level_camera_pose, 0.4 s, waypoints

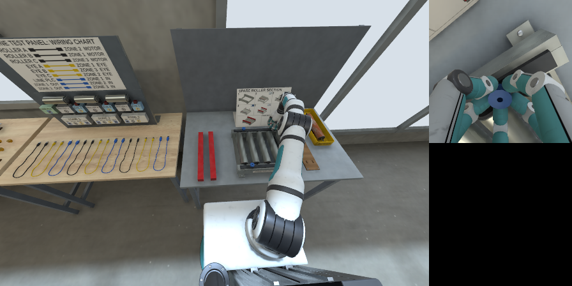R 443 786 737, 0 100 0, 9 0 -100, 20, tips 0 -18 146, 17 -6 147, 11 14 146, -11 15 146, -18 -6 147. Base. Camera 886, 0 80 60, 100 0 0
R611697434500600500509500400020t500500500i500500500m500500500r500500500l500500500 B500500500

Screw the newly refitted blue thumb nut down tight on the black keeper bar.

R611696434500600500482500402006t500511494i484507491m491488492r508486491l516504491
